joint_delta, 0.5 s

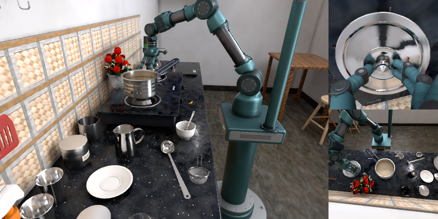R joints 22 33 83 0 63 -91, 597 -236 158, 1 0 -100, 37 93 0, 35, tips 0 -28 144, 35 102 130, 12 25 146, -12 25 146, -35 99 133. Camera 361 1170 545, 10 -89 -44, -99 -11 0

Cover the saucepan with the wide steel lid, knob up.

R500500500500500500490t500505500i500501499m500495500r500495500l500504497
